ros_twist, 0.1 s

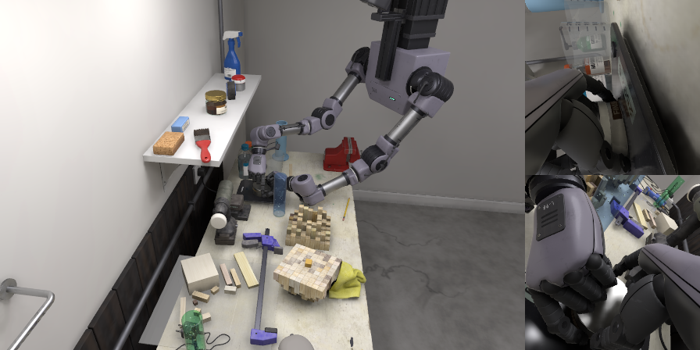R 642 -38 55, 0 0 -100, 45 89 0, 52, tips 13 3 125, 25 95 126, 5 45 63, -12 43 56, -28 40 51. L 630 -31 31, 79 -33 -52, 31 94 -13, 47, tips 10 -6 124, 24 -90 126, 5 -45 63, -12 -43 56, -28 -40 51. Base. Camera 1158 1226 941, -33 -79 -52, -93 38 1

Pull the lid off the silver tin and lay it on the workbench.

right_twist: {linear: {x: 0.000, y: 0.000, z: 0.000}, angular: {x: 0.00, y: 0.00, z: 0.00}}
right_gripper: {position: 0.038}
right_thumb: {thumb_x: 0.002, thumb_y: -0.041, thumb_z: 0.015}
right_index: {index_x: 0.005, index_y: 0.045, index_z: 0.015}
right_middle: {middle_x: 0.000, middle_y: 0.000, middle_z: 0.000}
right_ring: {ring_x: 0.000, ring_y: 0.000, ring_z: 0.000}
right_little: {little_x: 0.000, little_y: 0.000, little_z: 0.000}
left_twist: {linear: {x: -0.001, y: -0.001, z: 0.041}, angular: {x: 0.00, y: 0.00, z: 0.00}}
left_gripper: {position: 0.034}
left_thumb: {thumb_x: -0.020, thumb_y: 0.128, thumb_z: 0.010}
left_index: {index_x: 0.010, index_y: -0.129, index_z: 0.010}
left_middle: {middle_x: 0.000, middle_y: 0.000, middle_z: 0.000}
left_ring: {ring_x: 0.000, ring_y: 0.000, ring_z: 0.000}
left_little: {little_x: 0.000, little_y: 0.000, little_z: 0.000}
cmd_vel: {linear: {x: 0.000, y: 0.000}, angular: {z: 0.00}}
